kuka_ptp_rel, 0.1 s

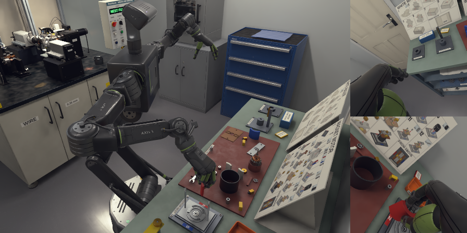R joints 106 100 -113 128 47 -68 56, 373 -461 111, -2 -13 -99, 93 -36 3, 4, tips 14 38 124, 23 56 126, 6 57 125, -10 43 56, -22 42 50. L joints 82 82 -39 136 91 -98 52, 333 302 306, 0 0 -100, -100 0 0, 96, tips 15 12 123, 21 -106 124, 4 -106 125, -13 -107 122, -28 -104 102. Torso joints 435. Base. Camera 376 -1083 775, -13 84 -53, 99 15 -1

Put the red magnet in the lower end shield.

R: PTP_REL {A1 -0.43, A2 -1.80, A3 0.01, A4 -0.12, A5 -0.98, A6 -3.87, A7 6.01}
R: GRIP(0.0)
